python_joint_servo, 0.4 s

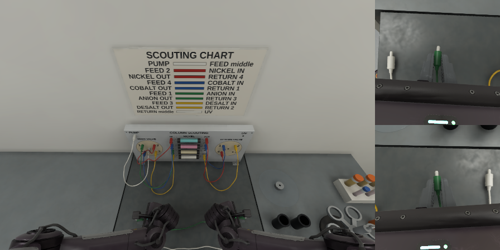R joints 17 32 -88 88 48 -97 115, 305 -229 55, 14 -62 -77, -99 -15 -6, 12. L joints 18 27 -90 86 48 -100 118, 299 198 54, 12 62 -78, 99 -11 6, 12. Torso joints 943. Base. Head 0 48. Camera 132 0 852, 67 0 -74, 0 -100 0
right.servo_j([0.305, 0.556, -1.543, 1.537, 0.840, -1.693, 2.005])
right.gripper.move(0.012)
left.servo_j([0.322, 0.479, -1.568, 1.500, 0.838, -1.749, 2.062])
left.gripper.move(0.012)
torso.move(0.943)
base.move(0.000, 0.000, 0.000)
head.move(0.001, 0.838)

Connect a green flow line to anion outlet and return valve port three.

right.servo_j([0.471, 0.782, -1.729, 1.817, 0.829, -1.470, 1.956])
right.gripper.move(0.000)
left.servo_j([0.484, 0.576, -1.724, 1.745, 0.800, -1.566, 2.017])
left.gripper.move(0.000)
head.move(0.003, 0.837)
